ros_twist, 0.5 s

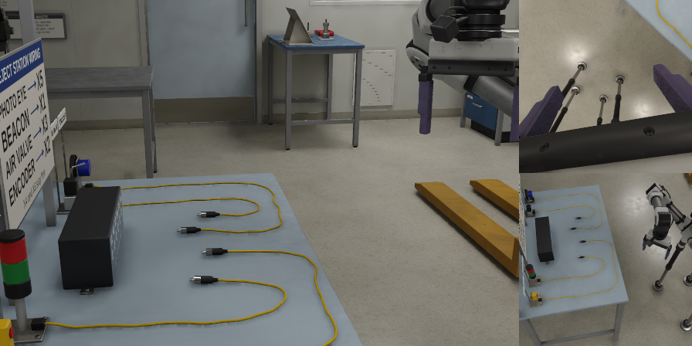R 554 3 345, 5 9 -100, 56 -83 -4, 110. Base. Camera 1155 654 549, -38 -87 -30, -91 40 0

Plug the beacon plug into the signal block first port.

twist: {linear: {x: 0.000, y: 0.000, z: 0.000}, angular: {x: 0.00, y: 0.00, z: 0.00}}
gripper: {position: 0.110}
cmd_vel: {linear: {x: 0.036, y: -0.133}, angular: {z: 0.000}}
